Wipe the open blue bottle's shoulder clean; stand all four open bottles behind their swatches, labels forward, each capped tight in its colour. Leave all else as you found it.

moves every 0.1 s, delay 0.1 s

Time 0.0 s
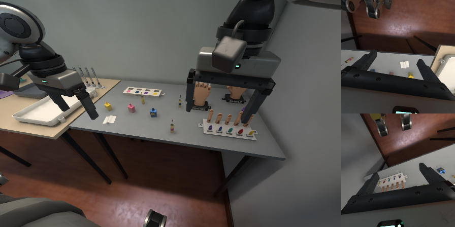C541 R526543301500600500405500532110e591499271 L430558319500600500405500532110e380534277 E519541

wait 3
L500501501500499499500
L501502502499499498500
L501503503499499497500
L502504503499499496500e501509501
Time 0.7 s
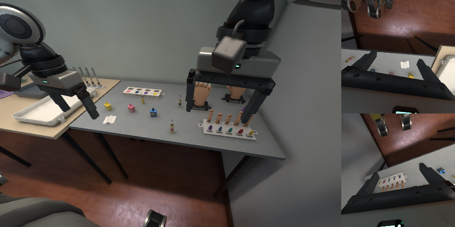C541 R526543301500600500405500532110e591499271 L430558319502600499405503530110e380535277 E519541

L503505503498498495500e502512503
L504505505498498495500e502509503
L505506506498498495500e502510503
L507506506498499494500e503512504
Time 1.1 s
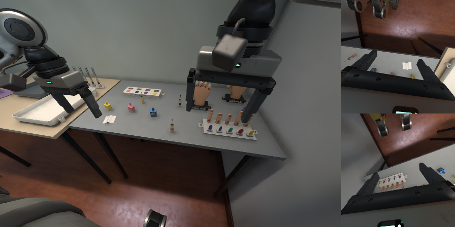C541 R526543301500600500405500532110e591500271 L431560321509600497404509528110e380538278 E519541

L509507507498499494500e504514506
L511506508498499494500e506513509
L513506509497500493500e508513512
L516506510497501493500e508513512
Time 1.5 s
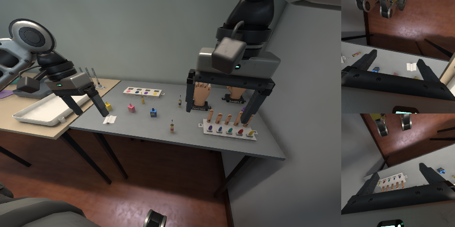C541 R526543301500600500405500532110e591499271 L435563324518598494405519526110e382543280 E519541

L518506511497502493500
L521505511498502494500
L523504511498503495500e513506519
L524502512498504496500e514504520
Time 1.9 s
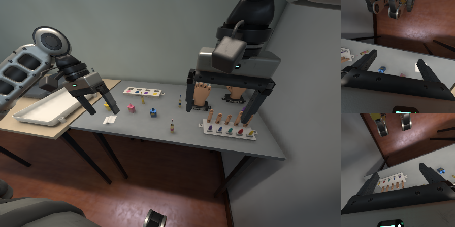C541 R526543301500600500405500532110e591499271 L443566328527596489408529528110e386548287 E519541

L525500512499505497500e515501521
L527499512499505498500e516498522
L527498512500505499500e517495522
L526497511500505500500e517492521
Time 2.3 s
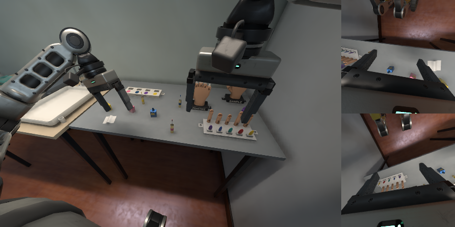C541 R526543301500600500405500532110e591499271 L454565334529594485412533534110e393549296 E519541

L525495511501505502500e517488521
L524493511502505503500e517485520
L522492510502504504500e516481518
L519492510503504504500e517480517
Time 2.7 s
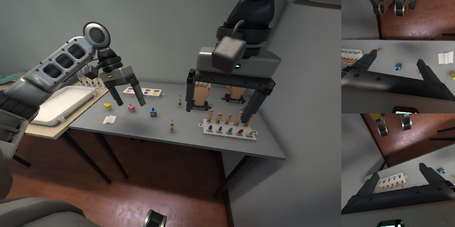C541 R526543301500600500405500532110e591500271 L465563338525596484413529541110e400544305 E519541

L517492510504503505500e515480514
L515491509504503506500e514480512
L512490509504502506500e513477511
L509490509504501506500e513478508
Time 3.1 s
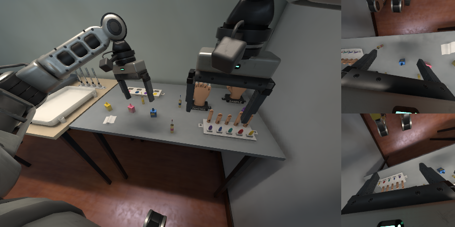C540 R526543301500600500405500532110e591499271 L472560343516598488413520546110e407535311 E519541

L507490509505501506500e511477506
L505490509505501506500e509479504
L503491508504500506500e508483503
L502491507504499505500e507484502
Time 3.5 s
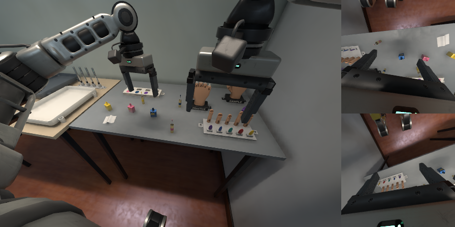C541 R526543301500600500405500532110e591499271 L474555346507600494413509548110e412526314 E519541

L501493506503499504500e504485500
L501494505503500503500e504487500
L501495504502500503500
L500496502
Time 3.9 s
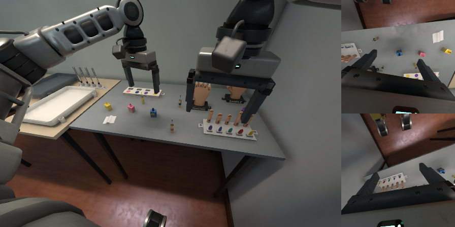C541 R526543301500600500405500532110e591499271 L475552349501600499412502548110e414520315 E519541

L500498501501500501500
hold
L500500500
hold
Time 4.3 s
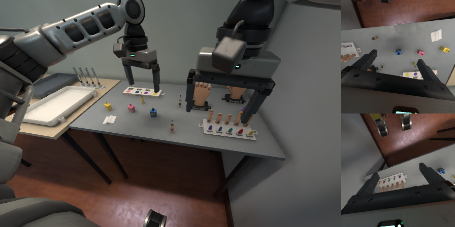C541 R526543301500600500405500532110e591499271 L475552349500600500412500548110e415519315 E519541

hold
B500500502
B500500509
B500500520
L499500500 B500500532
R499500500 B500500543
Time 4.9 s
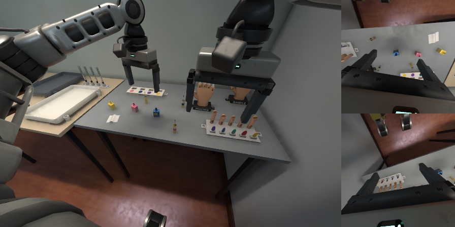C541 R526543301500600500405500532110e592499270 L475552349500600500412500547110e416519316 E519541

L499500500500499500500 B500500553
L499500500 B500500562
B500500569
R499500500 L499500500 B500500574
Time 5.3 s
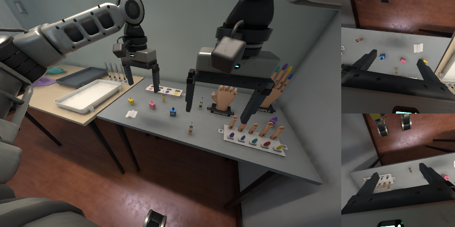C541 R526543301500600500405500532110e592499269 L474552349500600500412500547110e418519317 E519541

B500500578
B500500580
B500500579
B500500577
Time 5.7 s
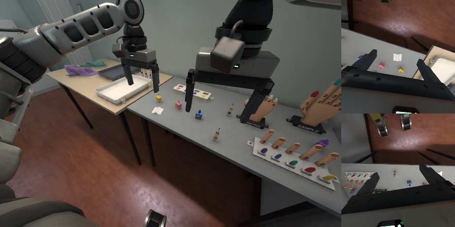C541 R526543301500600500405500532110e592499269 L474552349500600500412500547110e418519317 E519541

B500500573
B500500568
B500500561
B500500552
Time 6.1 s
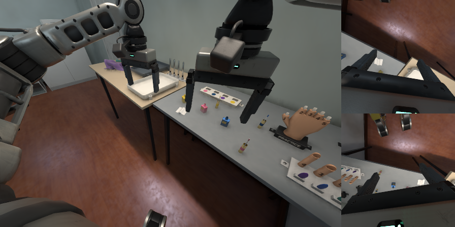C541 R526543301500600500405500532110e591499271 L474552349500600500412500547110e415519315 E519541

R501500500 L501500500 B500500541
B500500530
B500500519
L501500500 B500500509
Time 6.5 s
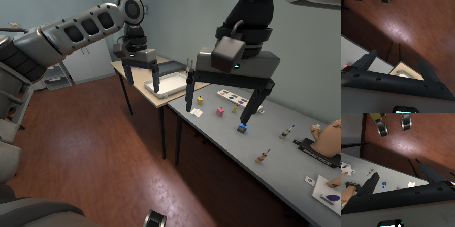C541 R526543301500600500405500532110e591499271 L475552349500600500412500547110e416519316 E519541

R501500500 B501500511
L501500500 B503500525
R499500500 L499500500 B506500543
B507500557
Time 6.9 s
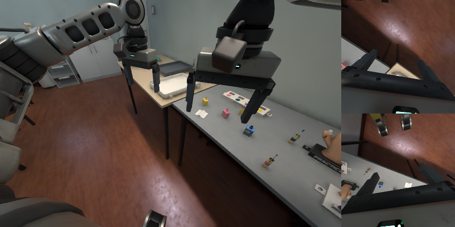C540 R526543301500600500405500532110e592499270 L475552349500600500412500547110e417519316 E519541

L499500500 B508501565
L499500500 B508501568
B508501565
B507500556
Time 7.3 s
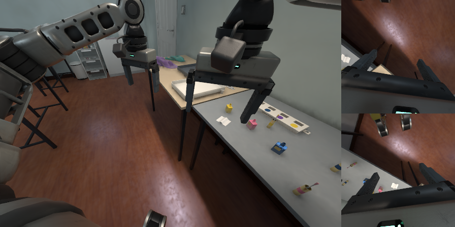C541 R526543301500600500405500532110e592499268 L474552349500600500412500547110e417519317 E519541

B506500543
B503500527
L501500500
R501500499 L502500499
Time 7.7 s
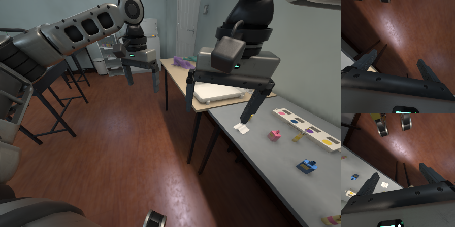C541 R526543301500600500405500532110e591499271 L474552349500600500412500547110e415519315 E519541

hold
hold
hold
hold
hold
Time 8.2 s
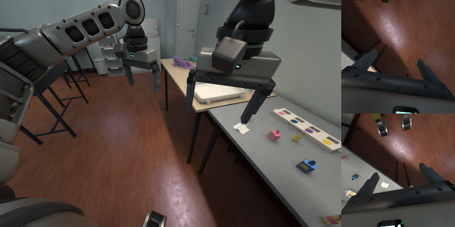C541 R526543301500600500405500532110e591499271 L475552349500600500412500547110e415519315 E519541

E488500
E461500
E427500
E400500
E390500
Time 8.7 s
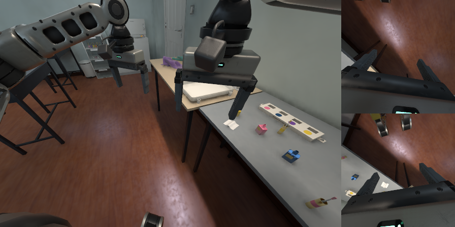C541 R517543303500600500402500519110e585499282 L460552345500600500406500535110e405519304 E511541

E401500
E431500
hold
hold
